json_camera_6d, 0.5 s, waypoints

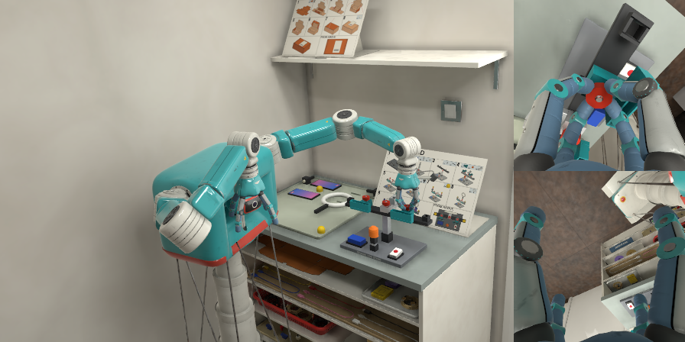R -12 129 1424, 11 93 34, 53 -34 78, 126, tips 0 -73 123, 72 0 123, 0 72 123, -72 0 123. L 530 122 1790, 11 94 34, 49 24 -84, 20, tips 0 16 122, 17 0 123, 0 -17 122, -17 0 123. Base. Camera 961, -11 -93 -34
{"right": {"position": [-0.012, 0.129, 1.424], "rotation": [-0.841, -0.097, 0.532, 0.529, -0.344, 0.776], "gripper": 0.126, "thumb": [0.000, -0.073, 0.123], "index": [0.072, 0.000, 0.123], "middle": [0.000, 0.072, 0.123], "ring": [-0.072, 0.000, 0.123]}, "left": {"position": [0.530, 0.122, 1.790], "rotation": [0.867, -0.257, 0.427, 0.486, 0.244, -0.839], "gripper": 0.020, "thumb": [0.000, 0.016, 0.122], "index": [0.017, 0.000, 0.123], "middle": [0.000, -0.017, 0.122], "ring": [-0.017, 0.000, 0.123]}, "base": [0.000, 0.000, 0.000]}

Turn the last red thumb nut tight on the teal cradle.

{"right": {"position": [-0.011, 0.129, 1.423], "rotation": [-0.841, -0.096, 0.532, 0.529, -0.344, 0.776], "gripper": 0.126, "thumb": [0.000, -0.073, 0.123], "index": [0.072, 0.000, 0.123], "middle": [0.000, 0.072, 0.123], "ring": [-0.072, 0.000, 0.123]}, "left": {"position": [0.530, 0.122, 1.791], "rotation": [0.814, 0.109, -0.571, -0.571, 0.337, -0.749], "gripper": 0.006, "thumb": [0.000, 0.004, 0.115], "index": [-0.004, 0.000, 0.111], "middle": [0.000, 0.002, 0.111], "ring": [0.005, 0.000, 0.111]}, "base": [0.000, 0.000, 0.000]}
